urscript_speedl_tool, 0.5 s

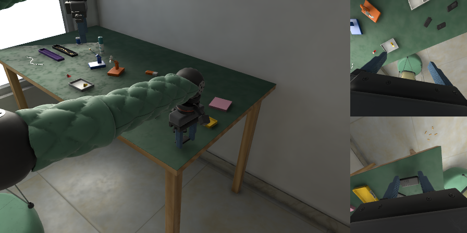R 46 564 678, 0 100 0, -71 0 -71, 49. L -331 325 997, 0 100 0, 22 0 -97, 110. Camera 1358, 1 57 82, 100 -2 0

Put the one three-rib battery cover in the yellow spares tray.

speedl(in_tool([-0.024, -0.071, -0.054, -0.01, 0.00, 0.73]), a=5) # right
rq_move(152) # right
speedl(in_tool([0.000, 0.000, 0.000, 0.00, 0.00, 0.00]), a=5) # left
rq_move(0) # left
